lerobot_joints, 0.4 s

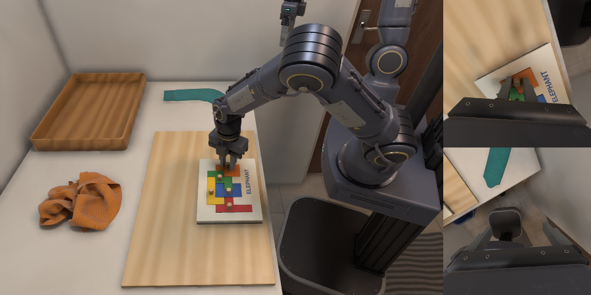R joints -4 8 11 100 -21 78 21, 396 -205 295, 0 0 -100, 0 -100 0, 110. L joints 16 39 15 107 -45 44 -68, 448 233 47, 0 0 -100, -98 17 0, 24. Torso joints 518. Base. Camera 236 825 735, 26 -67 -70, -93 -37 0
{"right_j1.pos": -3.8, "right_j2.pos": 8.3, "right_j3.pos": 11.3, "right_j4.pos": 100.3, "right_j5.pos": -21.5, "right_j6.pos": 77.9, "right_j7.pos": 20.8, "right_grip.pos": 100, "left_j1.pos": 15.8, "left_j2.pos": 38.8, "left_j3.pos": 15.0, "left_j4.pos": 106.8, "left_j5.pos": -45.3, "left_j6.pos": 43.6, "left_j7.pos": -68.2, "left_grip.pos": 22, "t1.pos": 518.1, "forward.pos": 0.0, "left.pos": 0.0, "turn_left.pos": 0.0}

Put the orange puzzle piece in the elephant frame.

{"right_j1.pos": -3.8, "right_j2.pos": 8.3, "right_j3.pos": 11.3, "right_j4.pos": 100.3, "right_j5.pos": -21.5, "right_j6.pos": 77.9, "right_j7.pos": 20.8, "right_grip.pos": 100, "left_j1.pos": 15.8, "left_j2.pos": 38.2, "left_j3.pos": 15.4, "left_j4.pos": 106.7, "left_j5.pos": -44.9, "left_j6.pos": 44.3, "left_j7.pos": -68.6, "left_grip.pos": 25, "t1.pos": 518.2, "forward.pos": 0.0, "left.pos": -0.1, "turn_left.pos": 0.0}
